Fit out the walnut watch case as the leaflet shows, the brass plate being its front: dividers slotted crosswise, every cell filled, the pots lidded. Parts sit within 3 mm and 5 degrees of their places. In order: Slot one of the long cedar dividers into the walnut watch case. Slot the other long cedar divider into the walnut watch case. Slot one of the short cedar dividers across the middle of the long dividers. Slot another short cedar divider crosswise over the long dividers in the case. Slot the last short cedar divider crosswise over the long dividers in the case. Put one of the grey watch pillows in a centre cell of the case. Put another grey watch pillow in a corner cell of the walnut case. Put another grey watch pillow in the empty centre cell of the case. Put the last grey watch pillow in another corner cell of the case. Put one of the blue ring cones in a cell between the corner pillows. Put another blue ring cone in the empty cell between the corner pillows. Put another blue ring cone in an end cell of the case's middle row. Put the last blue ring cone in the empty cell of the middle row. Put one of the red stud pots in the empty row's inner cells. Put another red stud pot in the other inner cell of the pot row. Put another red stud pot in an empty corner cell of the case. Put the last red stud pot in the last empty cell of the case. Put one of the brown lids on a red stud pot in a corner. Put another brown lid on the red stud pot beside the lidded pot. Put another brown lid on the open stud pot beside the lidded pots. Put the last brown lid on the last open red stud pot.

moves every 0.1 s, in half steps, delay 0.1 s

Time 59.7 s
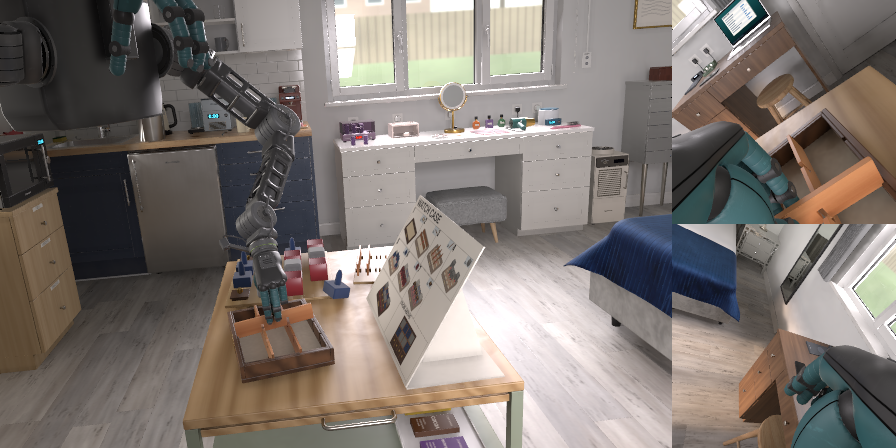C516 R452495404500600501591500459096t515488623i521606624m504606625r487607622e349487426 L457628528510599494470509595001t515463624i524447625m506447625r489457555e455537631

L500506500497500511500
L503506501497500511500t500490497m500505498
L502506499498500508500
L500506500497498506500
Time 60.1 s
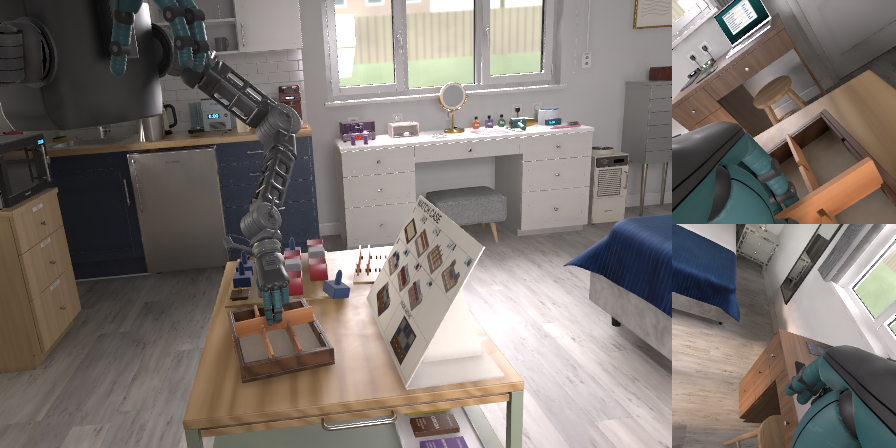C516 R452495404500600501591500459096t515488623i521606624m504606625r487607622e350487426 L457630528504600492469509595001t514463624i524447625m506447625r489457555e456537631

L501504502
hold
hold
L502506499501500502500
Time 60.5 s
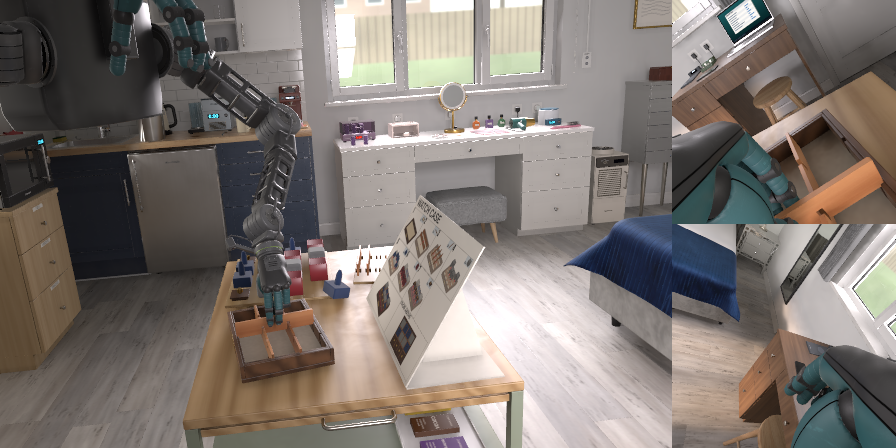C516 R452495404500600501591500459096t515488623i521606624m504606625r487607622e349487426 L457630528502600491468509594001t514462624i524447625m506447625r489457555e456537632

L502510499
L502516499501500502500
L500520500
L500522500
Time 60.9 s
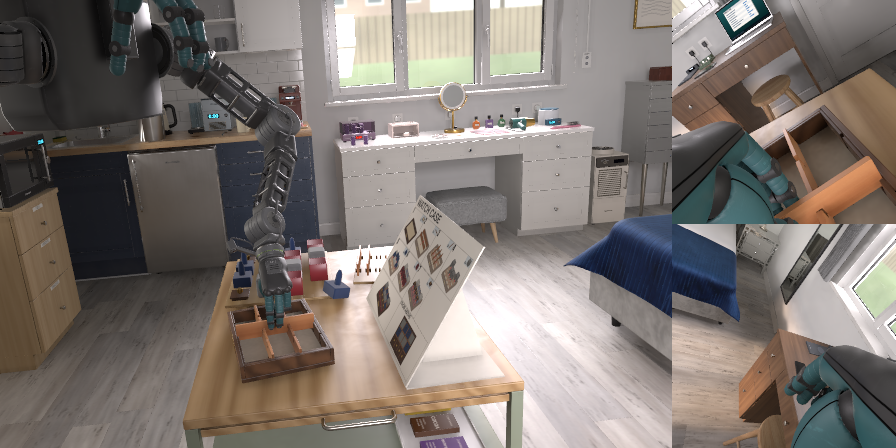C516 R452495404500600501591500459096t515488623i521606624m504606625r487607622e349487426 L458633528501600492468508594001t514462624i524447625m506447625r489457555e456537631

L499518498
L500510500
hold
hold
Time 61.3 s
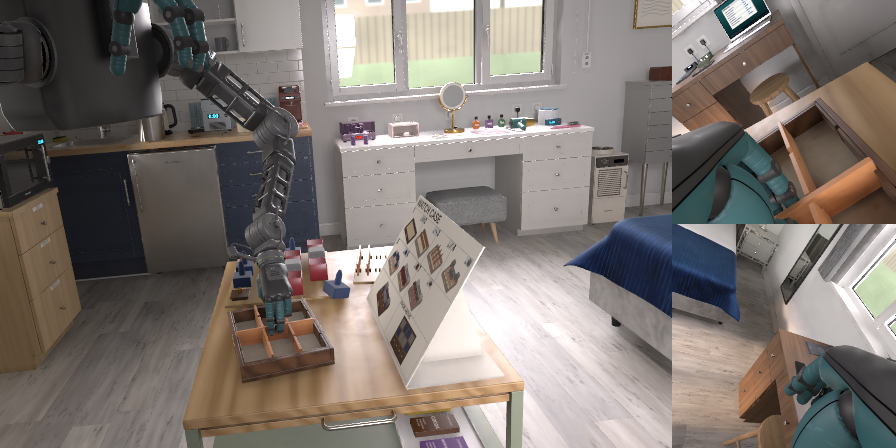C516 R452495404500600501591500459096t515488623i521606624m504606625r487607622e349487426 L457636528500600492468508594001t514463624i524447625m506447625r489457555e454539629

Lt501495499i499503499m500503499
Lt500501500i500501500m500501500
Lt500502500i500498500m500498500
Lt500504500i500496500m500496500
Lt500503500i500495500m500495500
Li500495500m500495500r500500501
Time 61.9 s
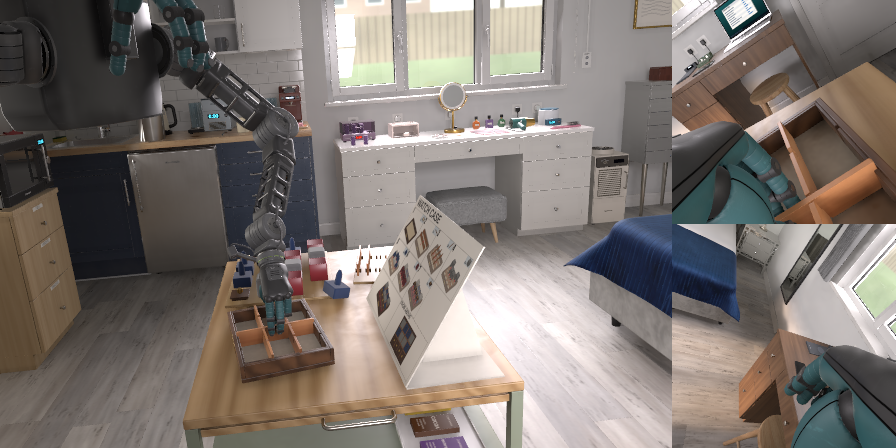C516 R452495404500600501591500459096t515488623i521606624m504606625r487607622e349487426 L458636528501600492468508594005t514465624i524445625m506445625r489457555e454539629

Lt501500500i500496500m500496500r500502505
Li500497500r500501505
Lr501501505
Lr501501505
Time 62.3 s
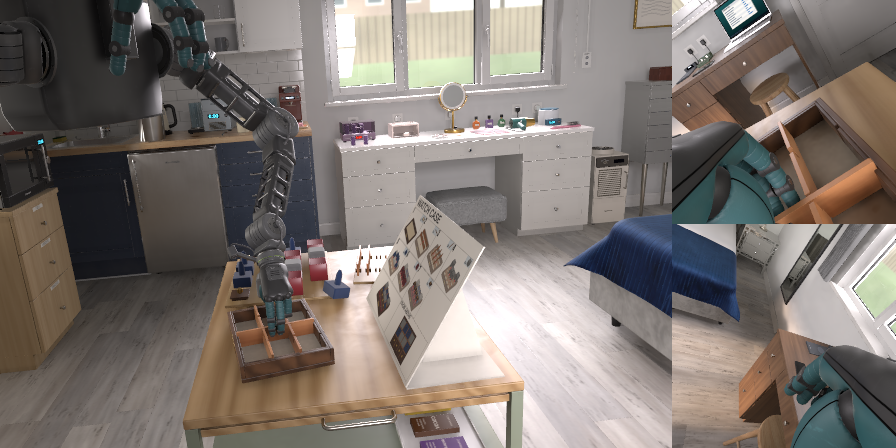C516 R452495404500600501591500459096t515488623i521606624m504606625r487607622e349487426 L458636528501600492468508594012t515467624i524440625m506440625r489458559e454539629

Lt500501500r500501505
L502498499r500501504
L500484500
L500462500e521476509
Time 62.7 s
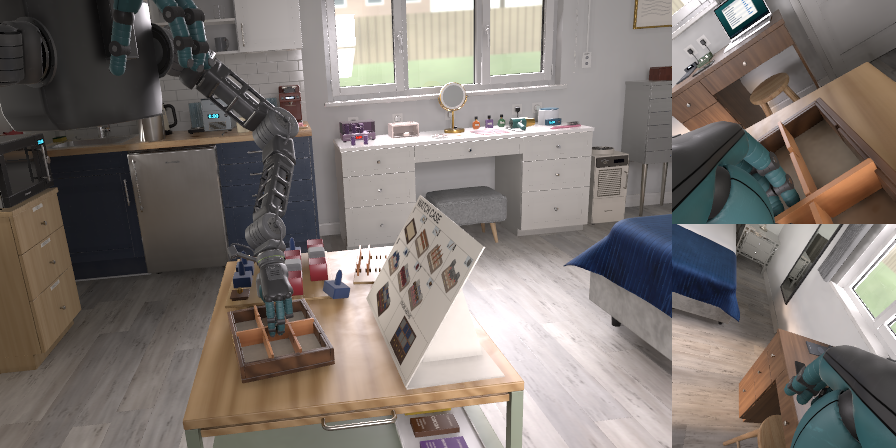C516 R452495404500600501591500459096t515488623i521606624m504606625r487607622e349487426 L458636528501600492468508594013t515467624i524439626m506439625r490459565e454539629

L503438510502492499500
L512418523503480501500
L522426549501472502500
L536450574501470502500
